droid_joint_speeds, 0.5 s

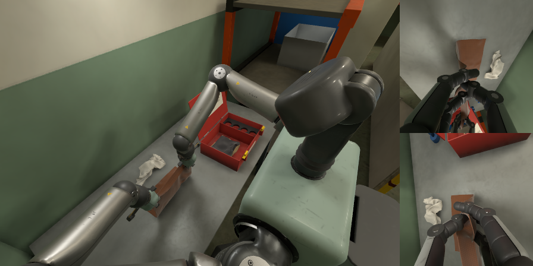R joints 107 6 -131 106 -69 -7 8, 520 -134 221, 27 -32 -91, -96 -1 -28, 0, tips 0 -2 142, 23 -13 139, 0 10 150, -23 -12 140. L joints 103 45 -125 118 -39 -11 -27, 514 129 234, 27 -33 -91, 96 -1 29, 0, tips 0 -3 140, 23 13 139, 0 -14 150, -23 13 140. Torso joints 888. Base. Camera 102 329 1016, 43 -59 -69, -82 -58 -1

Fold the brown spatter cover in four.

[-0.19, -0.04, -0.08, 0.21, 0.03, -0.35, 0.31, 1.00, 0.000, 0.000, 0.000, 0.000, 0.000, 0.000, 0.000, 0.000, 0.000, 0.000, 0.000, 0.000, -0.31, 0.07, 0.00, 0.19, 0.09, -0.48, -0.10, 1.00, 0.000, 0.000, 0.000, 0.000, 0.000, 0.000, 0.000, 0.000, 0.000, 0.000, 0.000, 0.000, 0.001, 0.000, 0.000, 0.000]
